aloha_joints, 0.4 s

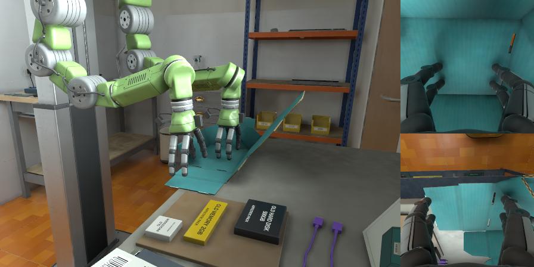R joints -2 -23 68 64 44 -126 -44, 494 -186 891, 14 0 -99, -1 100 0, 126, tips 19 -74 147, 18 71 148, -18 74 147, -18 -74 147. L joints -20 9 54 35 41 -121 -29, 549 24 867, 1 0 -100, 0 100 0, 90, tips 19 53 147, 18 -53 146, -18 -53 147, -18 54 147. Torso joints 737. Base. Camera 806 -889 1189, -36 89 -27, 93 37 1
[-0.354, 0.152, 0.942, 0.618, 0.719, -2.105, -0.499, 0.71, 0.019, 0.053, 0.147, 0.018, -0.053, 0.146, -0.018, -0.053, 0.147, -0.018, 0.054, 0.147, -0.032, -0.399, 1.188, 1.111, 0.773, -2.201, -0.770, 1.00, 0.019, -0.074, 0.147, 0.018, 0.071, 0.148, -0.018, 0.074, 0.147, -0.018, -0.074, 0.147, 0.737, 0.000, 0.000, 0.000]

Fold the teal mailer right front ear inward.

[-0.350, 0.161, 0.911, 0.611, 0.709, -2.079, -0.516, 0.70, 0.019, 0.053, 0.147, 0.018, -0.053, 0.147, -0.018, -0.052, 0.147, -0.018, 0.049, 0.148, 0.176, -0.217, 1.148, 0.963, 0.834, -2.259, -0.933, 1.00, 0.019, -0.073, 0.147, 0.018, 0.072, 0.147, -0.018, 0.072, 0.147, -0.018, -0.072, 0.147, 0.736, 0.000, 0.000, 0.000]
